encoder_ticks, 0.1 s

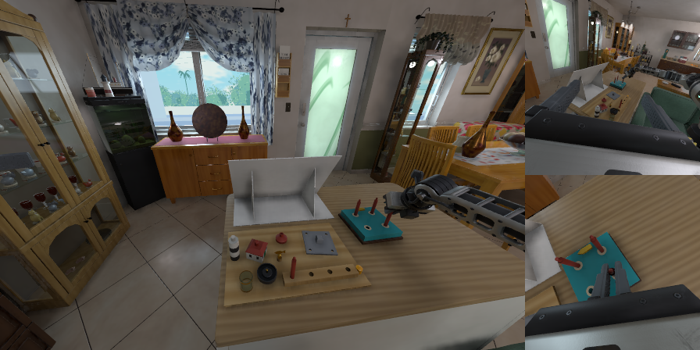R joints 43 73 -44 82 -122 55 33, 535 -555 103, 57 -24 -79, -39 -92 0, 10. L joints 26 38 32 121 -65 88 -22, 362 253 399, 41 -91 -7, -91 -40 -5, 110. Torso joints 471. Base. Camera 130 -17 494, 88 -16 -45, -18 -98 0
2533,2880,1547,2978,660,2671,2425,10,2349,2484,2417,3423,1303,3049,1793,110,471,0,0,2048

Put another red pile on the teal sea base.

2529,2877,1545,2974,658,2664,2427,0,2349,2484,2417,3423,1303,3049,1793,110,471,0,0,2048
